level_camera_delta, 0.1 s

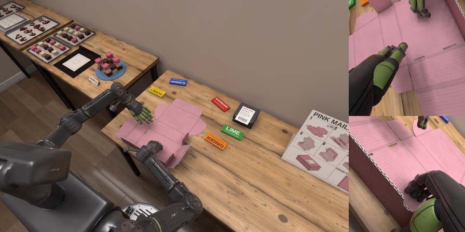R -201 1025 508, -6 100 -4, 23 5 97, 67, tips 15 2 124, 20 85 124, 3 83 123, -13 82 121, -28 84 109. L -315 953 717, -29 95 11, -91 -31 28, 29, tips 56 -104 74, 27 -143 97, 4 -154 102, -18 -145 97, -40 -123 85. Base. Camera 1842, -6 80 60, 100 8 0

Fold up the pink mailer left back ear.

R500520493493500500501t500502500i501503501m500502502r500500500l500500500 L470520535516503501501t500500500i500500501m500500500r500500500l500500500 B500500500
